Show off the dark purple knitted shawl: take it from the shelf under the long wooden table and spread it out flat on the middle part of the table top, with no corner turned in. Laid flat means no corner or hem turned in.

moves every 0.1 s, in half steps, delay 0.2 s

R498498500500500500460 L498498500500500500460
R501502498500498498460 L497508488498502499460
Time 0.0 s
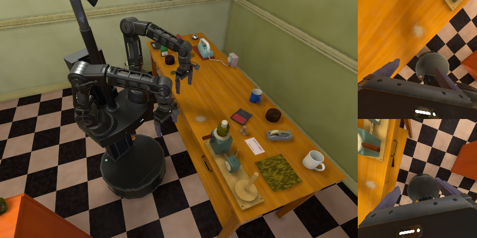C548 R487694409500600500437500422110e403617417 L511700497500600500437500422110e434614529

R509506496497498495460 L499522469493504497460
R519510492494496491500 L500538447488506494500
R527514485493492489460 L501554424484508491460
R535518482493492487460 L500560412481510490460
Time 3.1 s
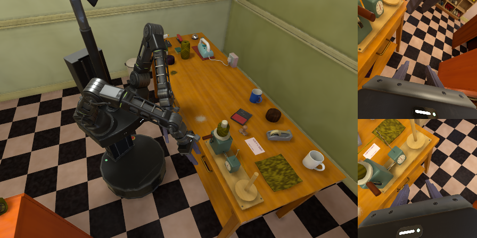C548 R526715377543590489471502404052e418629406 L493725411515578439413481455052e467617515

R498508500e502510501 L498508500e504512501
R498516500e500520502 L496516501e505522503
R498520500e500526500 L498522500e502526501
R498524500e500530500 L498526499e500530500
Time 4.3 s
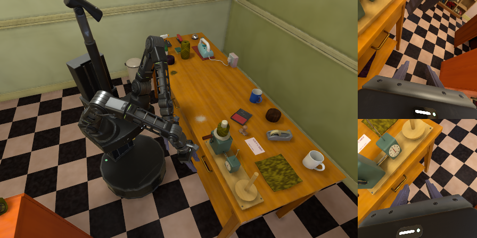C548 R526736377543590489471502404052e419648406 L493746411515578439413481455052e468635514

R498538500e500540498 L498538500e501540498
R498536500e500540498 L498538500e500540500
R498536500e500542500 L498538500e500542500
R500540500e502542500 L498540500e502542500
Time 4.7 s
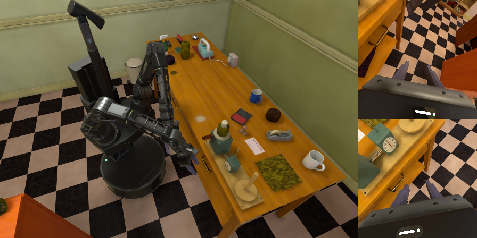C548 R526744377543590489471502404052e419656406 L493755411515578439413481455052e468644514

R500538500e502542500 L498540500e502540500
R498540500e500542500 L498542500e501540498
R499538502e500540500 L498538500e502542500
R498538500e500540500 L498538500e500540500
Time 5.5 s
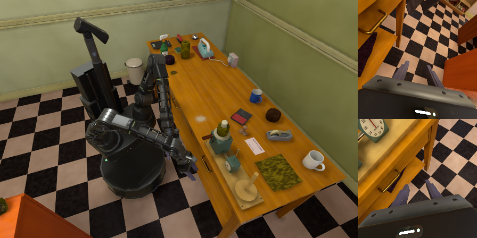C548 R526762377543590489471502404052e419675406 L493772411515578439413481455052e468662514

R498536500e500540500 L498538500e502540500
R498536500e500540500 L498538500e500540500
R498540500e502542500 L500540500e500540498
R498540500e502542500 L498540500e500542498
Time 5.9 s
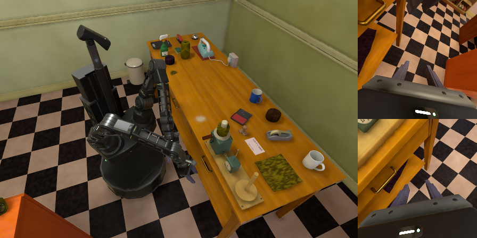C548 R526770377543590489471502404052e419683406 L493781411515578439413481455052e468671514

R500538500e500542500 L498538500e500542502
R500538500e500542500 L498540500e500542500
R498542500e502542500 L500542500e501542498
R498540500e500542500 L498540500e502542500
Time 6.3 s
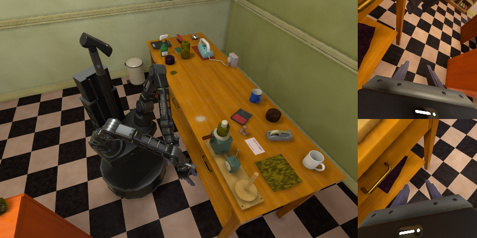C548 R526781377543590489471502404052e419693406 L493791411515578439413481455052e468680514

R499538502e500542500 L498538500e500540500
R498538500e500542500 L498538500e500540500
R498538500e500542500 L498540500e500540500
R500540500e500542500 L500542502e501542498
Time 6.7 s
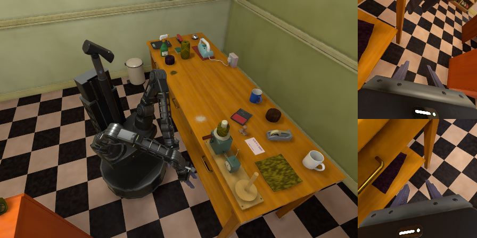C548 R526789377543590489471502404052e419702406 L493799411515578439413481455052e468689514

R500538500e500542500 L498540500e502540500
R498538500e500540498 L498538500e502540500
R498538500e500540498 L498538500e500540500
R498540500e500542500 L498540500e500540498
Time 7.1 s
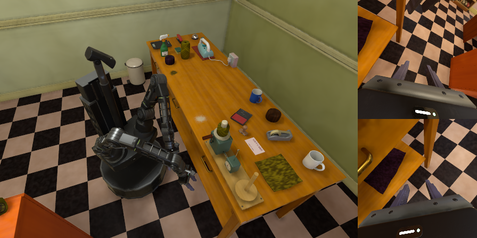C548 R526798377543590489471502404052e419711406 L493808411515578439413481455052e468698514

R498538500e500542500 L498538500e500542500
R499538502e500542500 L500540500e502542500
R500538500e500542500 L500538500e500542500
R500534500e500542500 L498534500e499542504
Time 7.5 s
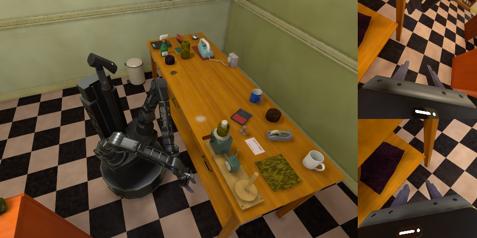C548 R526807377543590489471502404052e419720406 L493817411515578439413481455052e468708514

R498528500e498538500 L498528500e498540509
R498520500e498528500 L500522500e499530506
R498514500e500518500 L500514500e500518502
R499508502e502510500 L498508500e502508500
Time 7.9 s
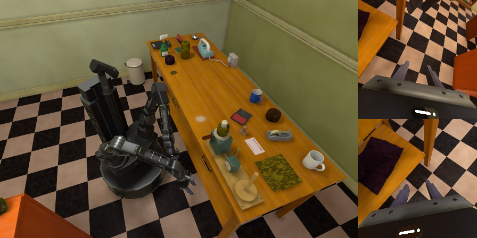C548 R526813377543590489471502404052e418728406 L493824411515578439413481455052e468716515

Le502504500
R500502500
hold
R498500500
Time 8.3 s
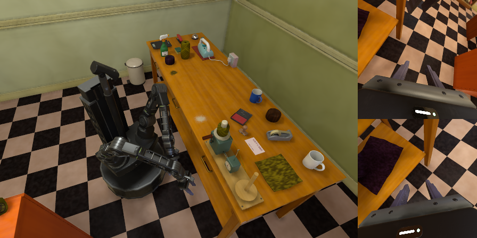C548 R526814377543590489471502404052e418729406 L493825411515578439413481455052e468717515

hold
R498500500 L500500500
R500510500e502512500 L500510500e501510498
R500526500e502528500 L500526500e500526498
R498540500e500540500 L498540500e500538498
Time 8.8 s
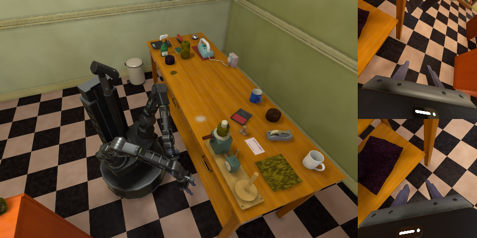C548 R526815377543590489471502404052e418730406 L493826411515578439413481455052e468718515

R498548500e502544500 L498550500e503542493
R498550500e502544500 L498552500e502542489
R500544500e502542500 L498544500e501542496
R500538500e500540500 L498538500e500540500
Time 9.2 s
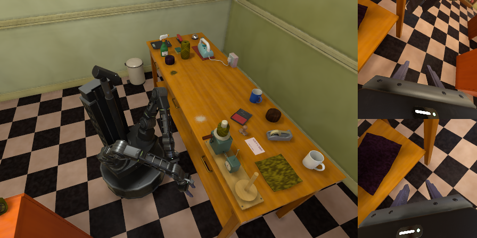C548 R525827377542590489471502404052e419739406 L493837411515578439413481455052e468727514

R500536500e500540500 L500538502e500540500
R498536500e500540500 L500538500e500540500
R498536500e500540500 L498536500e500542502
R500528500e498538500 L498528500e500540508
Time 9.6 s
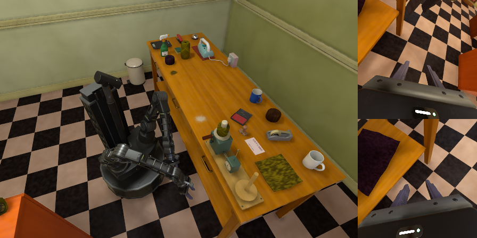C548 R526835377543590489471502404052e419748406 L493845411515578439413481455052e468736514

R500514500e498526500 L500516500e500528508
Le499510502
hold
hold
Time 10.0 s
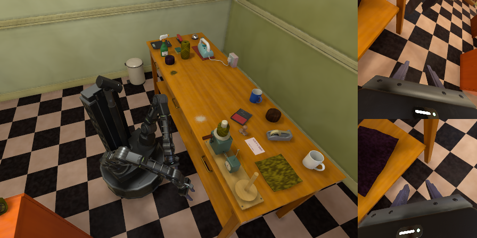C548 R526839377543590489471502404052e418753406 L493849411515578439413481455052e468742515

hold
R506504501500498498500 L509506502502494501500
R515508501500496498500 L522512505507486503500
R523512501499494496500 L537520508511478504500
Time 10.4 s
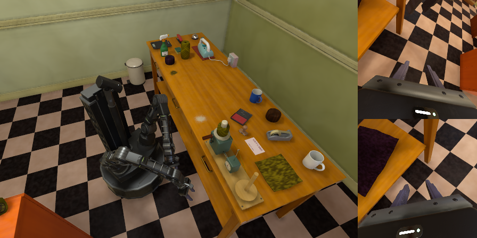C548 R527839377543589489472502404052e419754406 L495850411516579440415481451052e468741515

R531516503499494494500 L550524511513470503500
R534518504499494494500 L553526514513466503500
R534518504499492494500 L553524516511466504500
R534518504498492492500 L554522518511466502500
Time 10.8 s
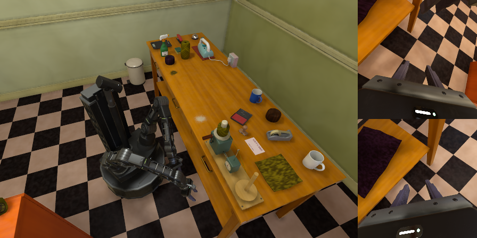C548 R534843377547588491477502403052e423758405 L505856414526584453428484432052e471742508

R536518506498492492500 L552522521511466502500
R535518508498492492500 L551522523508466500500
R535518508498490492500 L551520523506464501500
R533518509499490494500 L549518526506464499500
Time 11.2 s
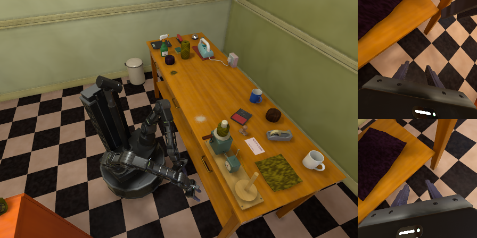C548 R541848379552585493484502401052e428763403 L517861418535588467449488415052e474744502

R533518509499492494500 L550518529505466497500
R533518509500492492500 L548516532503466497500
R531518511500492492500 L547514532503464495500
R530518514498492492500 L545512533504464493500
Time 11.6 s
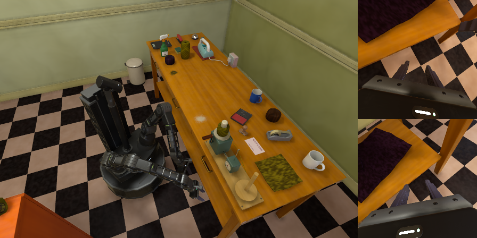C548 R549852381556583496490502400052e432769401 L528865425543588480474491404052e476746496

R530518514498492492500 L545510535504466493500
R530518514499492494500 L544508539504466491500
R530518514499492494500 L542508539504466489500
R528516514500492492500 L540508540504466489500
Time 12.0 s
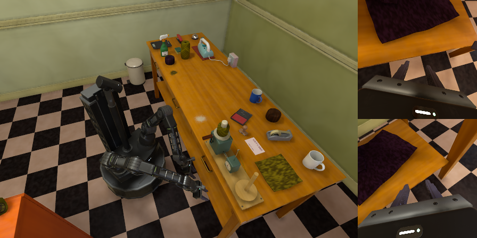C548 R556857384560580499497501400052e436775400 L538868433552586496500495400052e478749490

R527516512500492492500 L541506542503468487500
R526516514501492494500 L537504543505468486500
R524516517499492494500 L537502545507468486500
R524516517499492494500 L535502543507468486500
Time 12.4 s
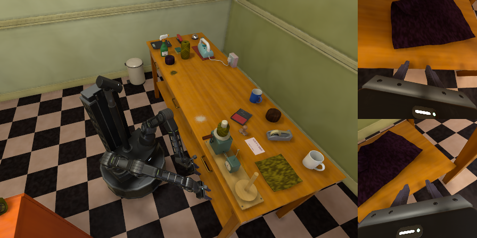C548 R562861387564577503503501400052e439781399 L547869442558580512524497403052e479752484

R524516515501492494500 L533500546507468484500
R524516515501492494500 L531500546509470484500
R523514517499492494500 L530498549510470483500
R521514518499494494500 L530496549510470483500
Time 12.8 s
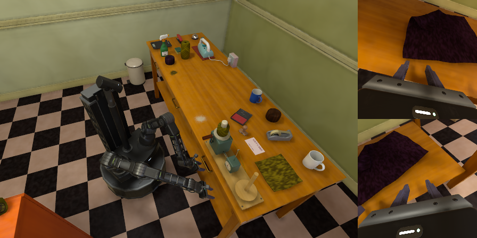C548 R567864390566575506508501400052e442788399 L554870451562573529544499410052e481756478

R520514516501494494500 L529496547513470485500
R520512516501494494500 L525496546513472487500
R516512515501494494500 L520496541511478487500
R511506514 L515496529508482490500
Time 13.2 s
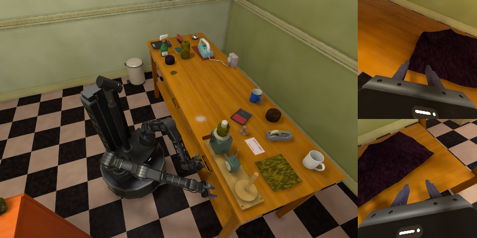C548 R572868394569572510514500401052e445795400 L561869462560562551565500424052e483763471

R508504506500498498500 L509496522506488492500
R503502505500498498500 L505496511505494495500
hold
hold
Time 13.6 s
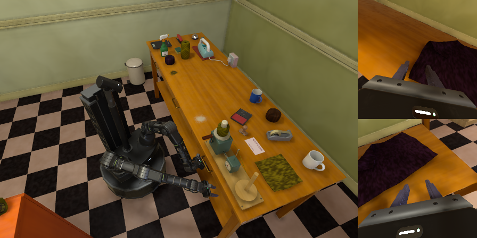C548 R574869395570571511516500401052e446798400 L563869466559556558570500429052e485766468

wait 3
L500498500
R500496500
hold
L500498500
hold
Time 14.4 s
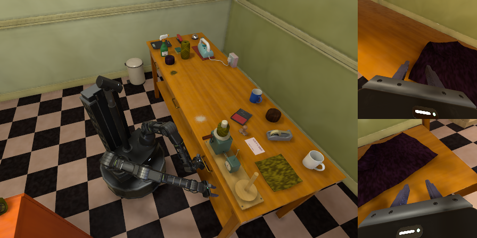C548 R574869395570570511516500401052e446798400 L563869466559556558570500429052e485767467

L500500500
L502512500
L502524500
L504536501
L504540501
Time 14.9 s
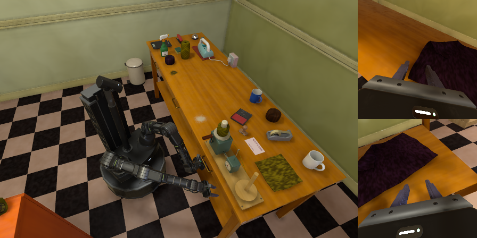C548 R574869395570570511516500401052e446798400 L563872466559556558570500429052e485769466

L502540500
L502536500
L500528500
L500518500
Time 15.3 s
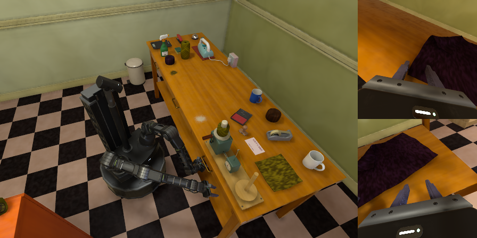C548 R574869395570570511516500401052e446798400 L564881466559556558570500429052e488775462

L500510500
hold
L498506500499502502500
hold
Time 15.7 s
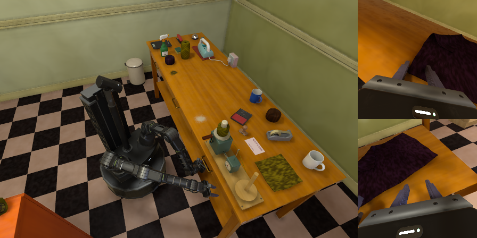C548 R574869395570570511516500401052e446798400 L564883466559556558570499429052e488777461

hold
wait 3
L498506500501500504490
L498506500501500504490
L498506500499500502490
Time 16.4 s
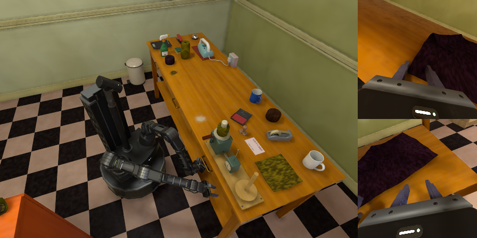C548 R574869395570570511516500401052e446798400 L564883466560556558570499429052e488776462

L499506502499500502490
L497506503501500504490
L497506503501500504490
L497506503500500502490
hold
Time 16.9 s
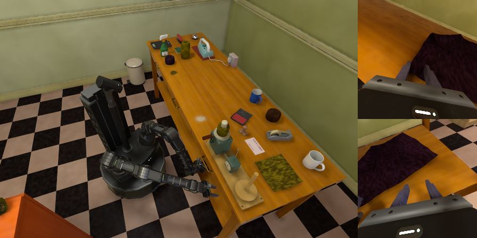C548 R574869395570570511516500401052e446798400 L565883465560556558570499429042e488776462

L495506505501500504490
L495506505501500504490
L497506503501500504490
L497506503501500504490
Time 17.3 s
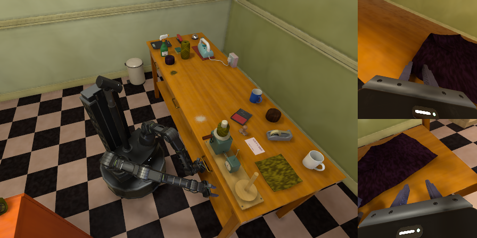C548 R574869395570570511516500401052e446798400 L565882465560556557570499428033e488776462

L495506505500498502490
L495506505500498502490
L497506503501500504490
L497506503499500504490
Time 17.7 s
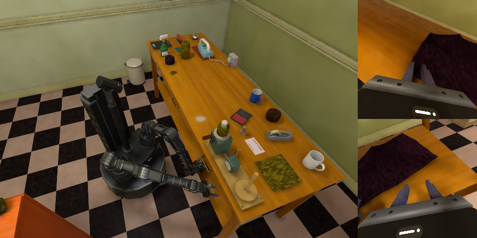C548 R574869395570570511516500401052e446798400 L565882465560556558570499429020e488777461

L497506505499500502493
L495506505500500502493
L497506503500500502493
L497506503
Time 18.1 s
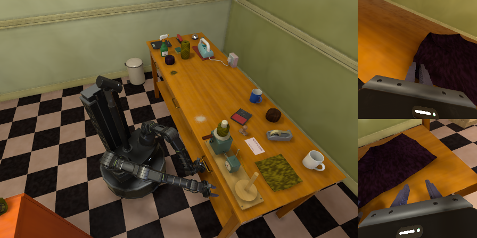C548 R574869395570570511516500401052e446798400 L565882465560556557570499428013e488776462

hold
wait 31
L491498512
L484490526
L477488542500498502490
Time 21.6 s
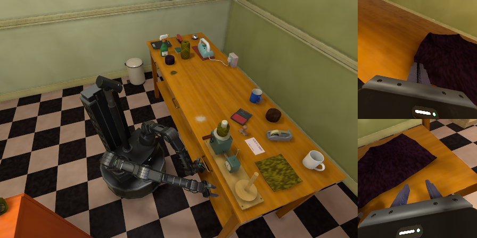C548 R574869395570570511516500401052e446798400 L564882466560556557570499428006e487775462

L471488552
L467492559500500500500e496470526
L467496559
L472498548
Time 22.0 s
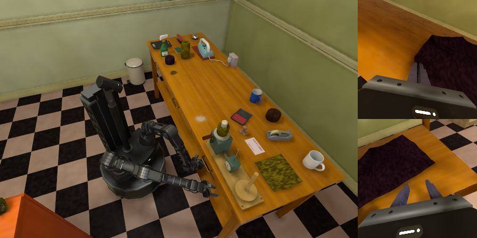C548 R574869395570570511516500401052e446798400 L558880477559556557570500428005e486769467

L481498533
L490498519
hold
hold
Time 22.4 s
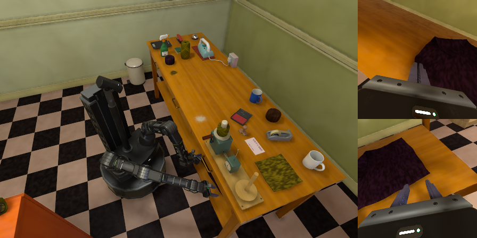C548 R574869395570570511516500401052e446798400 L554880485559557557570500428005e485765469

hold
hold
L490498509500500502500
L480500519
L469500528499500502500
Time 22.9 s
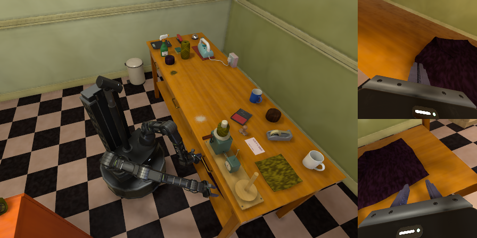C548 R574869395570570511516500401052e446798400 L552880486559557557570500428005e485765470

L459500534497498505500
L456500539
L458500541499500504500
L466500532499500504500
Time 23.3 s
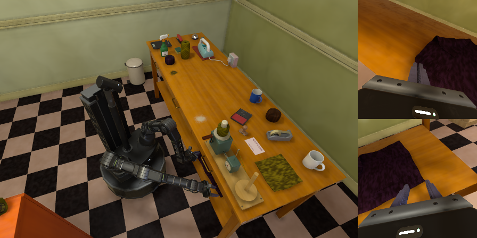C548 R574869395570570511516500401052e446798400 L544881494557559557570501428005e483761473

L474500520
L486498511500498502500
hold
hold
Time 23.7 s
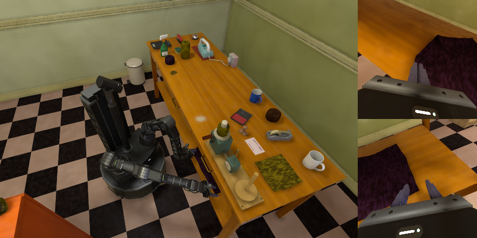C548 R574869395570570511516500401052e446798400 L540881498556561556570502428005e482759475

hold
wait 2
R505510511501496498500
R511522520501490496500
R512534526501490494500
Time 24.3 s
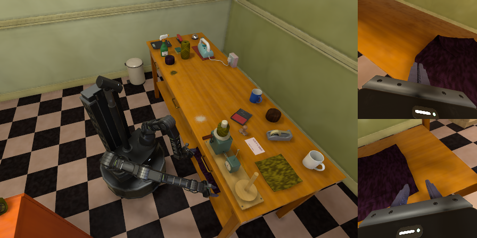C548 R574869395570570511516500401052e446799400 L540881498556561556570502429005e482759475

R515538527501492494500
R512540524501494496500
R508538517
R505530511
